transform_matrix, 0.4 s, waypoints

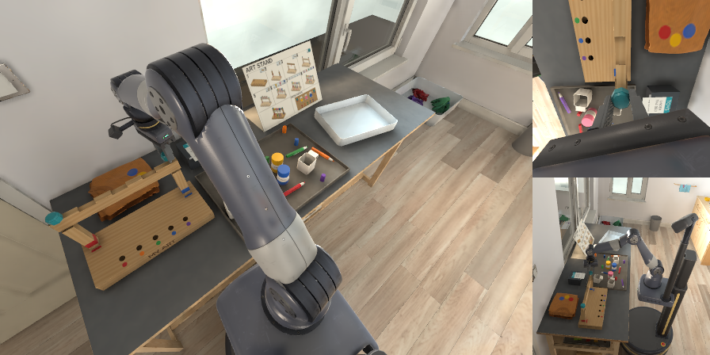R 581 130 252, 0 -1 -100, 92 39 0, 30. Base. Camera 5 116 784, 51 -31 -80, -52 -86 0
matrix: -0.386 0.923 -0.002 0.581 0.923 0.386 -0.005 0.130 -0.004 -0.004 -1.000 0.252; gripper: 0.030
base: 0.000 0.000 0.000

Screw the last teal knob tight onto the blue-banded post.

matrix: -0.381 0.925 -0.001 0.580 0.925 0.381 -0.005 0.128 -0.004 -0.003 -1.000 0.252; gripper: 0.020
